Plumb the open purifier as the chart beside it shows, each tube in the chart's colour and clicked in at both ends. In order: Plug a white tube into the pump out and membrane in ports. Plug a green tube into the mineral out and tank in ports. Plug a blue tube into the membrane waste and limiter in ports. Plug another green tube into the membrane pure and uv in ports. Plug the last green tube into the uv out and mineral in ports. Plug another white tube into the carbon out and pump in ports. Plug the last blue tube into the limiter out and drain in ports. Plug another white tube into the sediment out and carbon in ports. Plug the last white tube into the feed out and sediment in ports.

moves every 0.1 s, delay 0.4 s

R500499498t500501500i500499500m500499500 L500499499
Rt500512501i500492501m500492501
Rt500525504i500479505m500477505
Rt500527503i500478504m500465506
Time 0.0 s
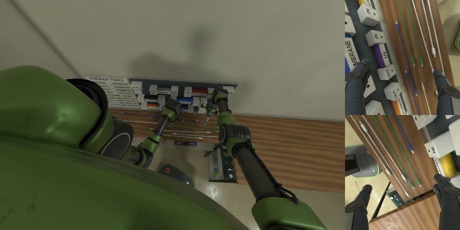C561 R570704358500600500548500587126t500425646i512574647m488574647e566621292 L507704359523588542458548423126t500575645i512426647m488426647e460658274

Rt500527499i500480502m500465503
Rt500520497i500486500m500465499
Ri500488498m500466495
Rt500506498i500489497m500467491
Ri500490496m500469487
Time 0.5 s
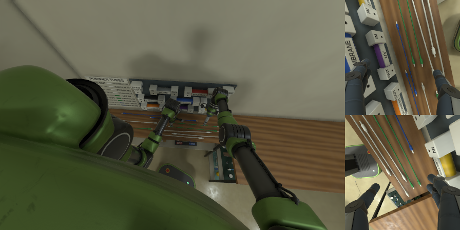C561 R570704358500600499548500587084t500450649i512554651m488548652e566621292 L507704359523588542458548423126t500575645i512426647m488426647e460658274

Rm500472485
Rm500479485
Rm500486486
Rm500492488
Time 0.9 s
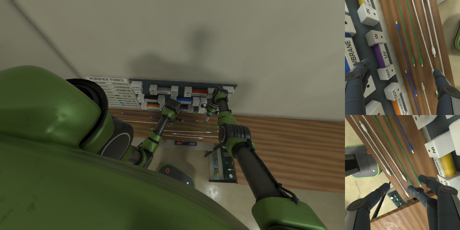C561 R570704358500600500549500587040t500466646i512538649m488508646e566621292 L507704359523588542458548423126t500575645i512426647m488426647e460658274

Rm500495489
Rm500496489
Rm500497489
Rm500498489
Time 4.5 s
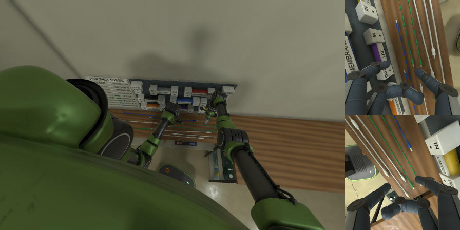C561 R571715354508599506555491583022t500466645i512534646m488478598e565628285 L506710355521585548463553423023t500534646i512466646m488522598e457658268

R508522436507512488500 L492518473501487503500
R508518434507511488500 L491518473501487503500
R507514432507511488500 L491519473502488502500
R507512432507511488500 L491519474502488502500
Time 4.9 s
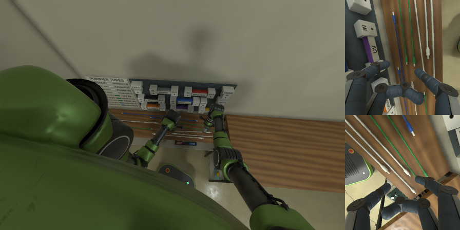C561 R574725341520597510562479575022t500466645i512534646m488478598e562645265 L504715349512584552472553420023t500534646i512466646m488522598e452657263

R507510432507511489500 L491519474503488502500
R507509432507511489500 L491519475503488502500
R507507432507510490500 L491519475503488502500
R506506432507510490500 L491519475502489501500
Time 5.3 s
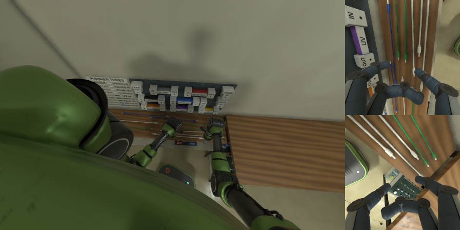C561 R577730318536592514568464564022t500466645i512534646m488478598e558655240 L501722340501584555483554418023t500534646i512466646m488522598e448657259

R506505434507510490500 L490518476502489501500
R505504437507509491500 L490517477502490501500
R505503443506508492500 L491515479502491501500
R504502452505507493500 L492513483502492500500
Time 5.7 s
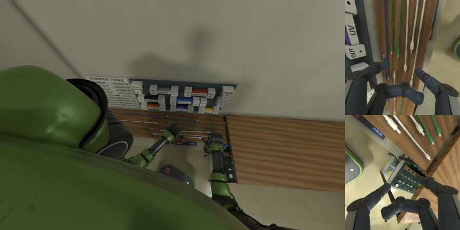C561 R579732300546587517570453554022t500466645i512534646m488478598e555658217 L498727334493582557491556418023t500534646i512466646m488522598e443656257

R503501468 L495508489
L497505494501497500500
hold
hold
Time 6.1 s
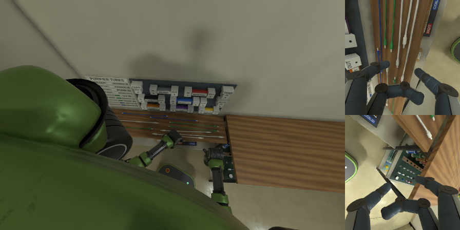C560 R581734282555582518570444544022t500466645i512534646m488478598e553656198 L496732327486580558499558419023t500534646i512466646m488522598e440655256

R500500499
hold
hold
hold
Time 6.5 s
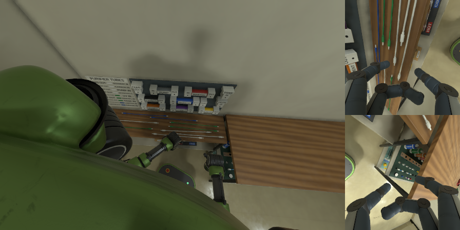C560 R582734278557580518569441542022t500466645i512534646m488478598e552655193 L495733326484580558501559419023t500534646i512466646m488522598e439655256

hold
R500500499
hold
hold
Rt500519500i500499500
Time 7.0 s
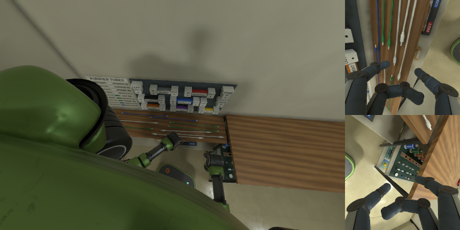C560 R582734278557580517569441542022t500466645i512534646m488478598e552655193 L495733326484580558501559419023t500534646i512466646m488522598e439655256

R499499499t500530496
Rt500530495
Rt500520495
hold
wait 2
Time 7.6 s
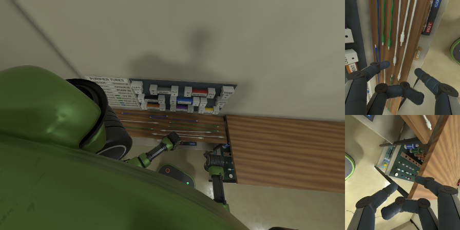C560 R581734278557580517569441542000t500491643i512533646m488478598e552655193 L495733326484580558501559419023t500534646i512466646m488522598e439655256

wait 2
Lt500481500
Lt500469496
Lt500469494
Lt500477493
hold
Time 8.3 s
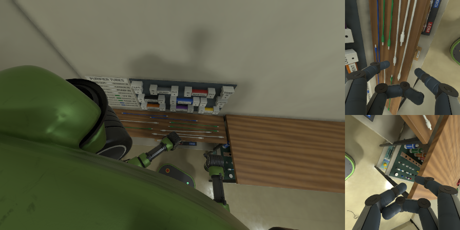C560 R581733278557580517569441542000t500500641i512533646m488479598e552655193 L495733326484580558501559419020t500531646i512466646m488522598e439655256

hold
Lt500497499
hold
hold
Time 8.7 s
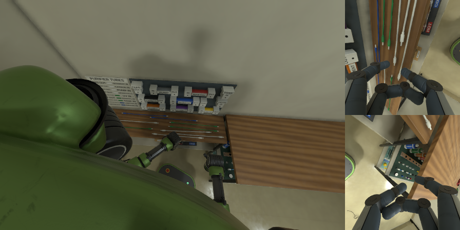C560 R581733278557580517569441542000t500500641i512533646m488479598e552655193 L495733326484580558501559419000t500500640i512466646m488522598e439655256

hold
hold
L500500500
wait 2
B500503502
B501510509
B502522519
B503534528
B504545537
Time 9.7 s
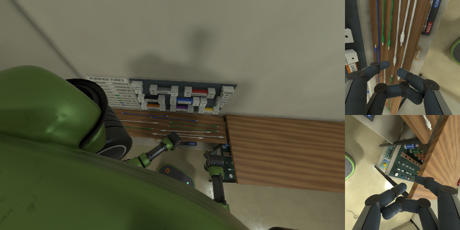C560 R581734278557580517569442542000t500500641i512533646m488479598e552655193 L495733326484580558501559419000t500497639i512466646m488521598e438655257

R496499503 B504553544
B504559550
B504563553
B505565555
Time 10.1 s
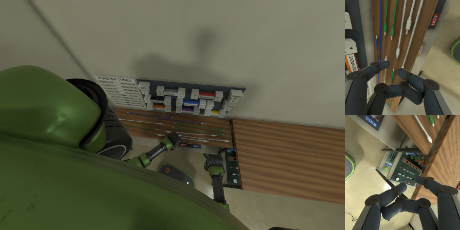C560 R580734278557580518569442542000t500500641i512533646m488479598e553655192 L494733327484580558501559419000t500497639i512466646m488521598e440655256

B504565555
B504562552
B504557548
B504550542
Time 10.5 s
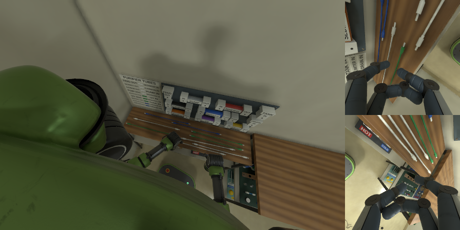C561 R581734277557580517569442542000t500500641i512533646m488479598e552655193 L495734326484580558501559419000t500497639i512466646m488521598e439655256

B503541535
B503530526
B502519516
hold
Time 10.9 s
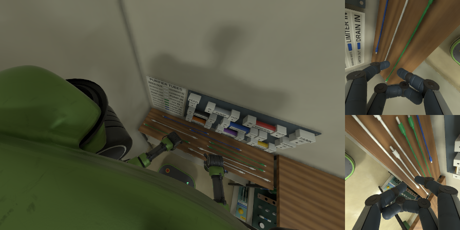C561 R582733277557580517569441542000t500500641i512533646m488479598e553654192 L496734325485580558501559419000t500497639i512466646m488521598e440654255

L503499498
hold
hold
hold
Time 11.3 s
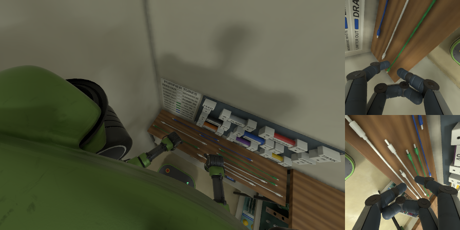C561 R583733277557580517569441542000t500500641i512533646m488479598e553654192 L496734325485580558501559419000t500497639i512466646m488521598e440655255

hold
R495503511 L495504510
R492508522499500500500 L493508520
R488514535 L491513532
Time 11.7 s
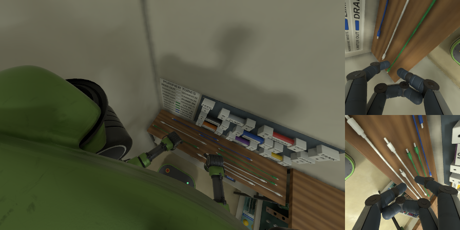C560 R581734278557580517569442542000t500500641i512533646m488479598e551655194 L495733326484580558501559419000t500497639i512466646m488521598e438655257

R485518545498500501500 L489517541
R483520551 L487520548
R480521556497501502500 L484521552
R478520557 L482522554
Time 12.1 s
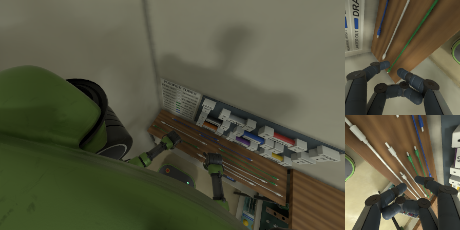C560 R579736284557580517569442543000t500500641i512533646m488479598e554656199 L493736333485580558501559419000t500497639i512466646m488521598e442655257

R478520558497500502500 L480521555
R478519556498500501500 L480521554
R479518553498500501500 L481520552
R481517546 L483519545
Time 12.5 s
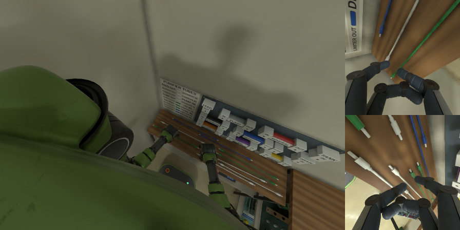C561 R574742299557581514570443544000t500500641i512533646m488479598e555658217 L489742346485580558501559419000t500497639i512466646m488521598e451657262

R484516537499500502500 L486518536500500500500
R489514525 L490515524
R493511515499500501500 L494513515
R497507506
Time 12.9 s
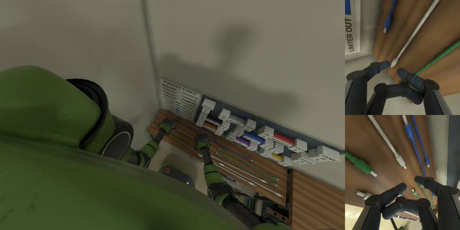C561 R568749316556582512570445545000t500500641i512533646m488479598e554656239 L483749362485580558501559419000t500497639i512466646m488521598e459658273

hold
hold
R500500499
hold
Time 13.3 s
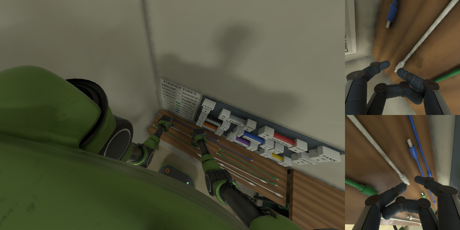C561 R565753322556582511571446545000t500500641i512533646m488479598e553652250 L481754369485580558501559419000t500497639i512466646m488521598e462658279

hold
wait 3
R501499499 L501499498
hold
hold
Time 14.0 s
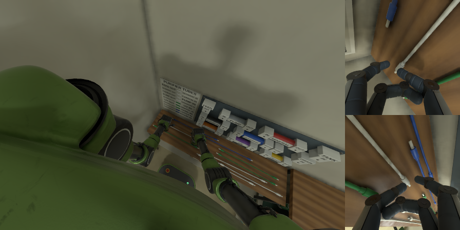C561 R565753323555583511571446545000t500500641i512533646m488479598e552652251 L481754369485580558501559419000t500497639i512466646m488521598e462658280

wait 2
R501507499 L500506498
R502514499501500501500 L500512496
R502517500 L500516496
R502515500 L500514497
R501510500 L500509499
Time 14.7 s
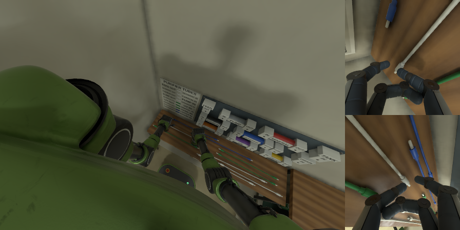C561 R565753323555583511571446545000t500500641i512533646m488479598e552652251 L481754369485580558501559419000t500497639i512466646m488521598e462658280

hold
hold
Rt500501500 Lt500498499
hold
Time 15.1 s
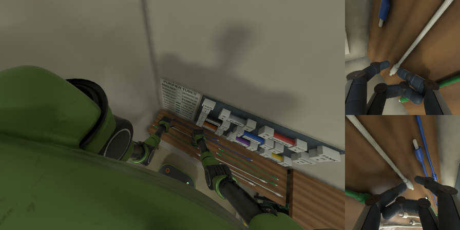C561 R565758323555583512571446545000t500500641i512533646m488479598e552650256 L481759368485580558501559419000t500497639i512466646m488521598e463657282

Lt500497499
Rt500500501
R501501498t500499501 L501500499t500497500
R501502498t500498502 L501501499t500499500
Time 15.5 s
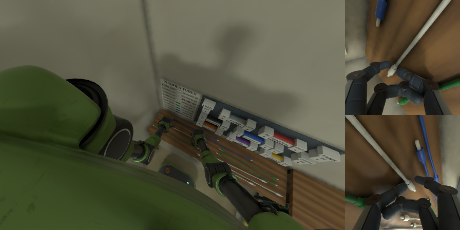C561 R566759323555583512572447545000t500502640i512533646m488479598e553650257 L481759368485580558501559419000t500497639i512466646m488521598e463657283

Rt500497502 Lt500501500
Rt500496502 L500501499t500501500
Rt500495502 Lt500502500
Rt500494503 Lt500502501
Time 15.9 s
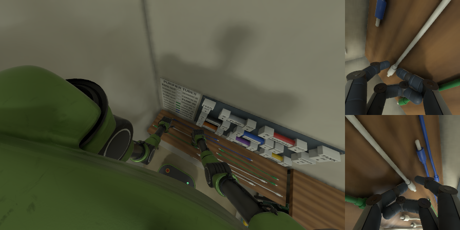C561 R566759323555583512572447545000t500502640i512533646m488479598e553650257 L481760368485580558501559419000t500495639i512466646m488520598e463657283

Rt500493503 Lt500503502
Rt500492504 Lt500503503
Rt500495503i500496500 Lt500504504
Rt500499501i500482501 Lt500504504
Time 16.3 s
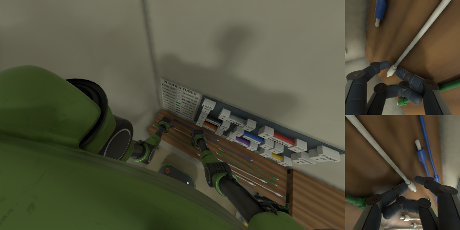C561 R566759323555583512572447545000t500502640i512533646m488479598e553650257 L481760369485580558501559419000t500496638i512466646m488520598e463657283

Rt500503498i500475496 Lt500504504
Rt500506496i500475494
Rt500509494i500472488
R500501498t500511494i500472486 Lt500505502
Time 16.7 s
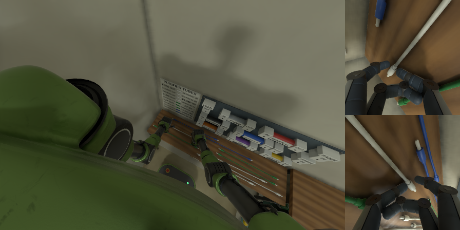C561 R566759324555583512572447545000t500502640i512531646m488479598e553650257 L481760369485580558501559419000t500496639i512466646m488520598e463657283

Rt500512493i500472486
Rt500514492i500472486 Lt500505501
Rt500515492
Rt500515491
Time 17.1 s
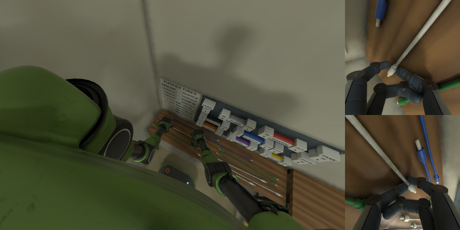C561 R566759323555583512572447545000t500503638i512518646m488479598e552649258 L481759369485580558501559419000t500496639i512466646m488520598e463657283

Rt500515491
Lt500505503
Lt500504504
Lt500504505
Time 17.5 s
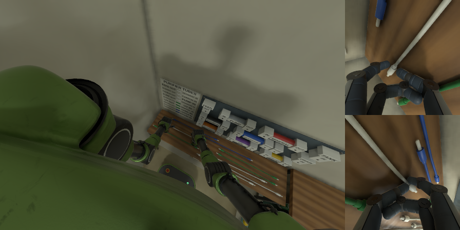C561 R566759323555583512571446545000t500505638i512518646m488480598e552649257 L481760369485580558501559419000t500496638i512466646m488521598e463657283

Lt500504505
Lt500503504i500503500
L500502499t500504502i500519501
Lt500499498i500524497
Lt500497496i500524496
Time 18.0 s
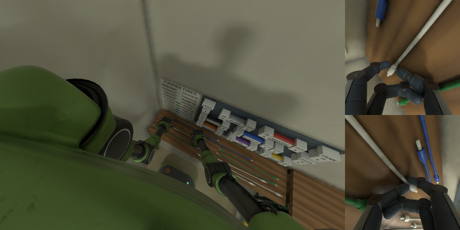C561 R566759323555583512571446545000t500505638i512518646m488480598e552649257 L481759369485580558501559419000t500496639i512466646m488520598e463657283

Li500527490
Lt500497497i500528487
Li500529486
Lt500496497i500528486
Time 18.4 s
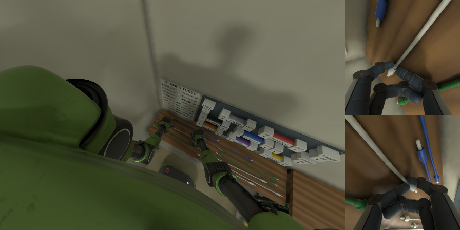C561 R566759323555583512571446545000t500505638i512518646m488480598e553649257 L481760369485580558501559419000t500496638i512480647m488520598e463657283

Li500528486
hold
hold
R500493498 L500494496
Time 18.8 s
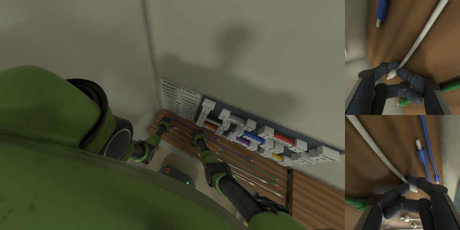C561 R566759323555583512571446545000t500505638i512518646m488480598e552650257 L481759369485580558501559419000t500497638i512484646m488521598e463657283

R500484498 L500485496
R500472497 L501472495499501500500
R501463497501499500500 L504460495500502500500
R507462495502495501500 L512453492499505499500
R515465494503491502500 L521450490499509498500
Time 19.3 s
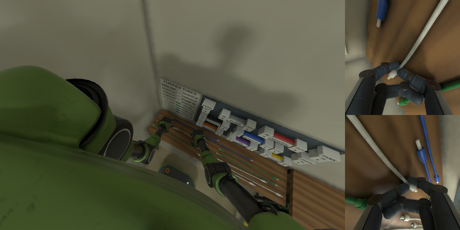C561 R566758323555583512572447545000t500505638i512518646m488480598e553650255 L481758368485580558501559419000t500499638i512486646m488521598e463657281

R526474493505486504500 L533451487498514496500
R534481492506483505500 L542453485497518495500
R540487492508480505500 L550454483496521494500
R541490491508479505500 L553456482496522493500
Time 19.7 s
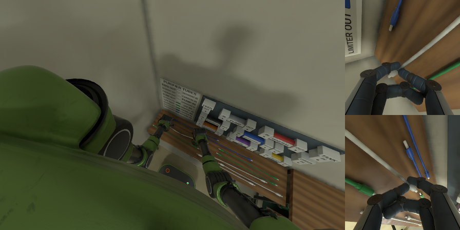C561 R567747322553583515570447547000t500505638i512518646m488480598e554654244 L484745367488581558498558418000t500500639i512487645m488522598e460658275

R540491491509479505500 L555457481496522493500
R537490490509479506500 L555458480497522493500
R534489490510479506500 L556460479497522492500
R532488489510479505500 L556461478497522492500
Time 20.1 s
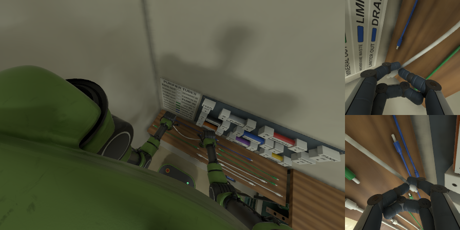C561 R578742321543585531563447556000t500505638i512518646m488480598e557657232 L498731362504583555485555418000t500500639i512487645m488522598e458658271

R529488487510479505500 L557463478498521492500
R527488486510480504500 L557464477498521492500
R524487484510480504500 L558466476498521492500
R521486484511481504500 L558466475498521492500
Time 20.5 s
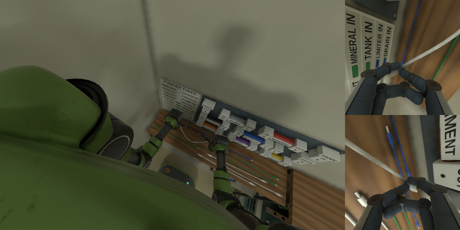C561 R589739318529583548553445564000t500505638i512518646m488480598e557658224 L516719356523584549470554422000t500501639i512488645m488522598e459658272

R519485483511481504500 L558468473499521492500
R517483484511481505500 L558469471500520492500
R515482484511481504500 L558471469500520492500
R514481484511482504500 L557471467500520491500
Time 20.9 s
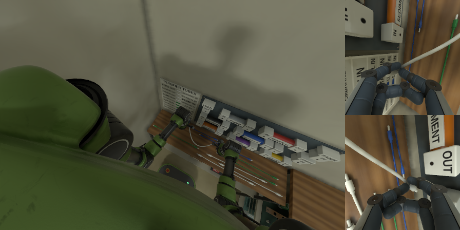C561 R596735314513578561542440568000t500505638i512518646m488480598e556658220 L535708349540582540457556429000t500501639i512488645m488522598e461658275

R512480484511482504500 L557472465501520492500
R511479485511483504500 L556473463501519492500
R510477486511483504500 L556473462501519492500
R509476487511483505500 L555473461501518493500
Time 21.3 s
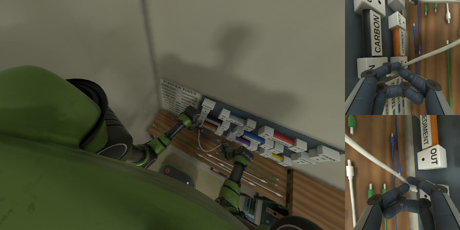C561 R601730310495571571531434568000t500505638i512518646m488480598e555658218 L553698339554578530448560439000t500501639i512488645m488522598e466657279

R508474488511483505500 L554473459501518493500
R507472488511483505500 L554474458502518494500
R506471488512484505500 L553474457502518495500
R506470488512484505500 L552474457502518495500
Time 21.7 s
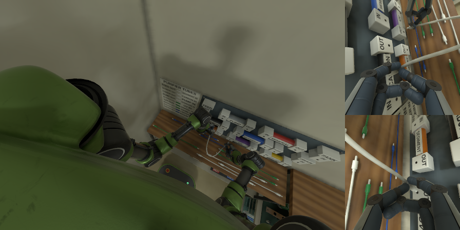C561 R604723306478561576522427565000t500505638i512518646m488480598e556658219 L571690328565573519442565451000t500501639i512488645m488522598e473656281

R506469489512485504500 L550473458502517496500
R506470492511485504500 L548473462502517497500
R507474498509487504500 L543476472502514498500
R509479505507490503500 L537480484501511499500
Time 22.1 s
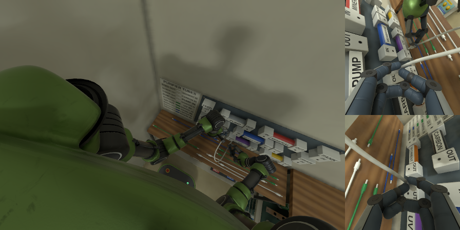C561 R606714302462550578515420559000t500505638i512518646m488480598e559658221 L588682315572569507437569464000t500501639i512488645m488522598e483654283

R510486512505493502500 L528486498500507499500
R510492516 L519492508
R506496513 L510496509500502499500
hold
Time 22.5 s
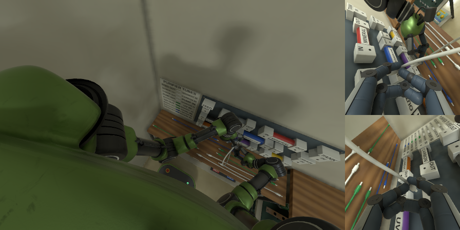C560 R608706301449540576511415552000t500505638i512518646m488480598e565657224 L603675305574567497434571476000t500501639i512488645m488522598e495650284

hold
hold
L499498500
hold
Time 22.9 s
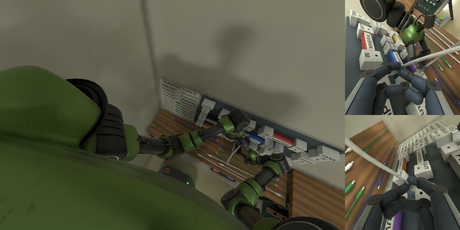C561 R611704305445537575510414550000t500505638i512518646m488480598e569656227 L608673306574567494433571478000t500501639i512488645m488522598e499647286

hold
hold
R498499500 L498499500
L497499501
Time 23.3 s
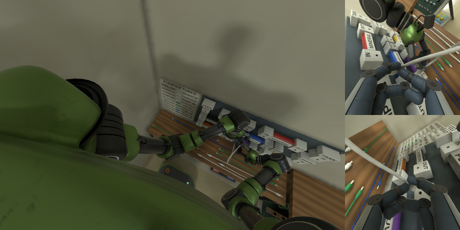C561 R611704305446537575510414550000t500505638i512518646m488480598e570656228 L608673307574567494434572479000t500501639i512488645m488522598e500647287

hold
hold
R498499500
hold
